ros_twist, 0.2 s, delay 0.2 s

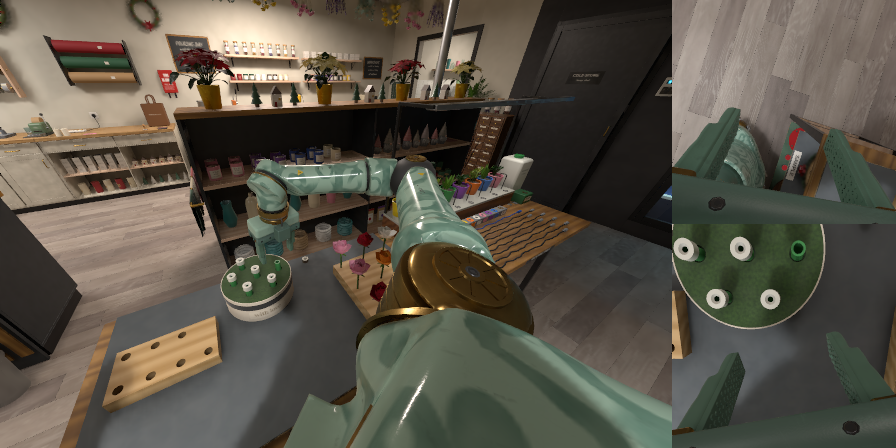R 412 -435 238, 15 -7 -99, -40 -92 0, 69. L 364 256 332, 18 30 -94, 85 -52 0, 71. Base. Head -66 32. Camera 80 -82 617, 35 -77 -54, -91 -41 0

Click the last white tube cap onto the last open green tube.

right_twist: {linear: {x: 0.048, y: -0.189, z: -0.143}, angular: {x: -0.07, y: -0.14, z: -0.34}}
right_gripper: {position: 0.062}
left_twist: {linear: {x: 0.000, y: 0.000, z: 0.000}, angular: {x: 0.00, y: 0.00, z: 0.00}}
left_gripper: {position: 0.071}
cmd_vel: {linear: {x: 0.000, y: 0.000}, angular: {z: 0.00}}
head: {pan: 0.00, tilt: 0.00}
